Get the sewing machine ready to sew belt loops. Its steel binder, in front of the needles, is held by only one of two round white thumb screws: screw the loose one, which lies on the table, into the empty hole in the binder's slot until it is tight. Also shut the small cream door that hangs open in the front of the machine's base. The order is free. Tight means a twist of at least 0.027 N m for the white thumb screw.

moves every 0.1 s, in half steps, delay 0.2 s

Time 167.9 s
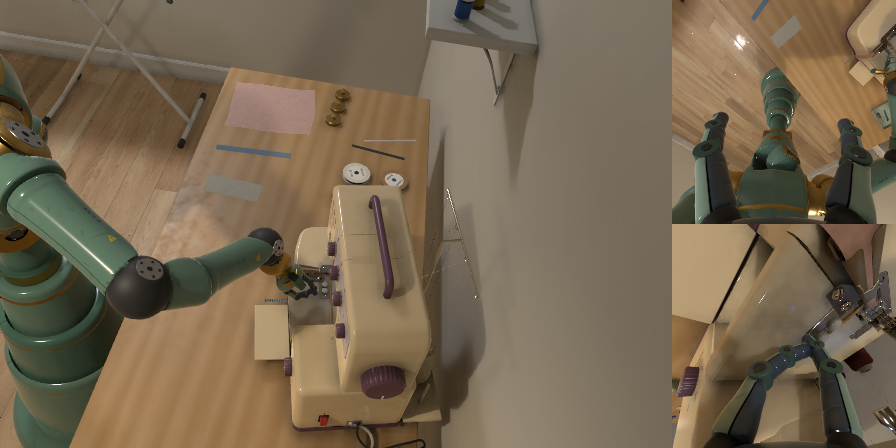C550 R507736398547588498561469573000t500515589i500520603e446671359 L435627479499600500561500420083t500550596i500451597e374597489

hold
hold
Rt500503497
hold
hold
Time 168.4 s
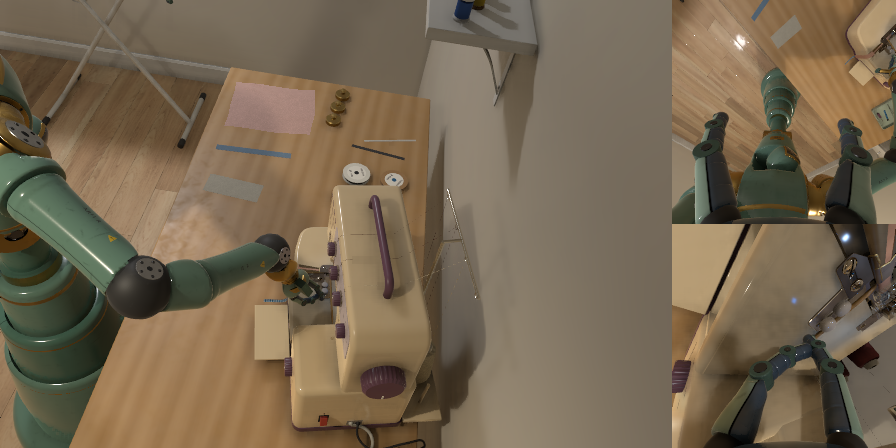C550 R510736396547588498561469573000t500516588i500521603e446671360 L435627479499600500561500420083t500550596i500451597e374597489

R507498509e510502515
R513500516
R504498516498500500500
R492498511
R486498514i500495500
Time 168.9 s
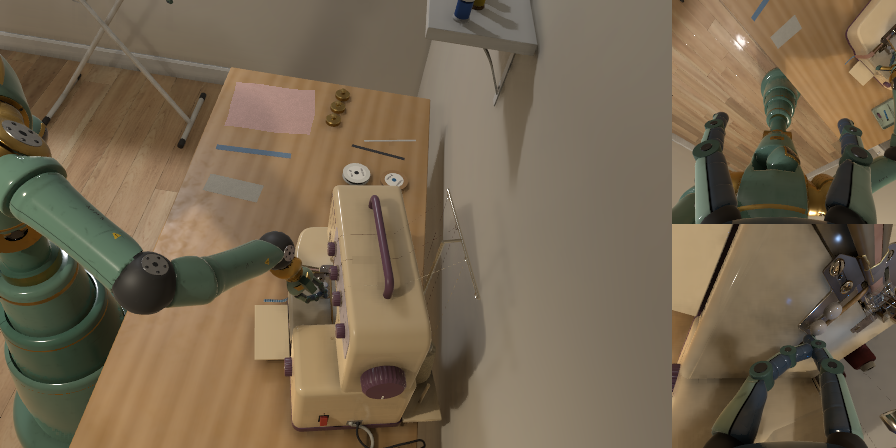C550 R512737398547588498562469573000t500516588i500521603e448671362 L436627479499600500561500420083t500550596i500451597e374597489

R481498519i500494500
R485498521i500494500
R489498518
R484498502i500494499
